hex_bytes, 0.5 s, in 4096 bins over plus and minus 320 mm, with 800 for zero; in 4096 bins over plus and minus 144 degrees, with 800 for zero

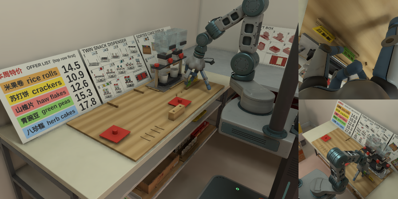R 247 550 1335, -20 97 15, -60 0 -80, 45, tips 0 -31 158, 127 0 135, 0 33 159, 23 0 99. Base. Camera 607, 1 45 89, 100 -2 0

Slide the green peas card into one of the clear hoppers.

7A87F96CE8007F1800D05800800800800800800800800800800800800800800800
